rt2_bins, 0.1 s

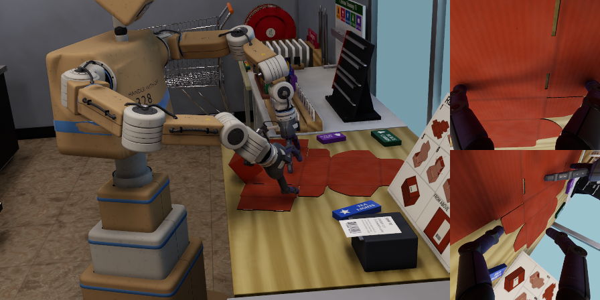R 559 -132 65, 35 71 -61, 2 64 77, 74, tips 0 -45 146, 0 45 147. L 510 125 -3, 16 1 -99, -4 100 0, 126, tips 0 101 127, 0 -102 129. Base. Camera 807 -1560 669, -28 90 -34, 96 27 -7

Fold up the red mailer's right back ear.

0 135 128 127 134 138 111 105 128 128 128 128 128 128 128 128 128 128 128 128 0 128 128 128 128 128 128 128 128 128
